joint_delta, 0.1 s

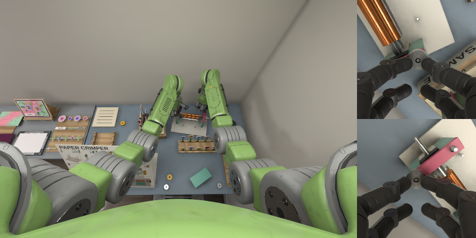R joints -5 18 26 50 142 115 14, 584 -152 129, 0 0 -100, -68 73 0, 10, tips 18 -13 147, 18 13 148, -18 13 147, -18 -13 147. L joints -20 24 11 62 140 119 124, 552 22 127, 0 0 -100, -81 59 0, 9, tips 18 13 146, 18 -13 146, -18 -13 147, -18 13 146. Torso joints 847. Base. Head 0 62. Camera 99 -1 895, 47 0 -88, 0 -100 0

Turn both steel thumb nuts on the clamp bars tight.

R500499499501502498504503t501500500i500503501m500500500r500500500 L500500500500500500498501t500500500i500500500m500500500r500500500 B500500500
